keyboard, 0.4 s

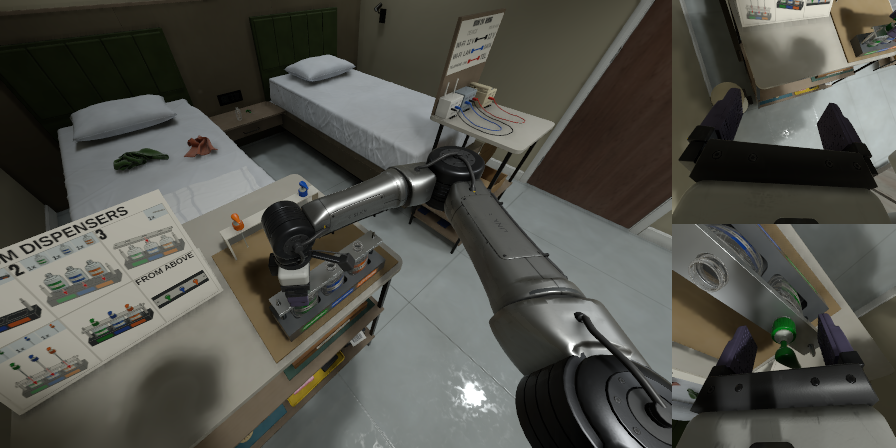R -79 478 268, 0 100 0, 7 0 -100, 76. L -394 296 -266, -15 63 76, 97 -7 25, 94. Base. Head -49 47. Camera 623, 0 74 68, 100 0 0

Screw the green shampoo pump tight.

R> f8 q8 x54
